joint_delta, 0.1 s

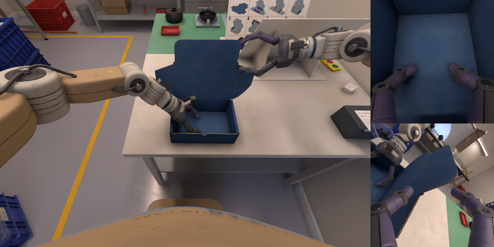R joints 85 44 -92 62 -21 59 107, 548 -187 1044, 16 96 -24, 71 6 70, 62, tips 0 -40 146, 0 39 146. L joints 77 8 -99 66 -39 13 149, 442 -51 818, 0 -65 -76, -100 0 0, 50, tips 0 34 146, 0 -33 146. Torso joints 481. Base. Head 0 56. Camera 94 -1 1338, 55 0 -83, 0 -100 0

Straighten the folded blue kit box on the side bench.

R497488502522514467471489t500505500i500495500 L493492495486502502495501t500499501i500499501 B500500500 E501500
